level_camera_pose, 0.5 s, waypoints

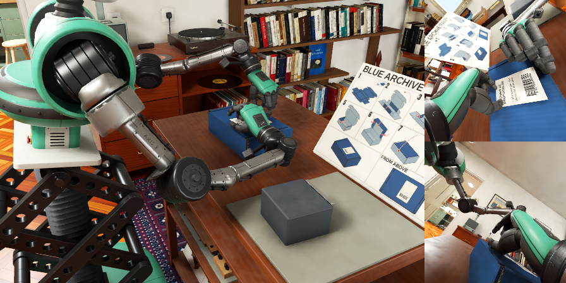R 50 461 1046, -52 38 77, -21 -93 32, 7, tips 15 31 124, 16 62 126, 7 43 74, -10 40 66, -22 39 59. L 151 477 1119, 0 100 -1, -67 1 74, 15, tips 15 -26 124, 15 -69 125, 7 -43 73, -10 -40 64, -22 -39 58. Base. Camera 1298, -1 46 89, 100 2 0
R513615512448538577479407532007t500500500i500500500m500500500r500500500l500500500 L538619530500600499433501574015t500500500i500500500m500500500r500500500l500500500 B500500500

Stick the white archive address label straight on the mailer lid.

R510615510448538577480407532007t500499501l501500499 L538621530499600500433500574014t500499500i501501500l501499499
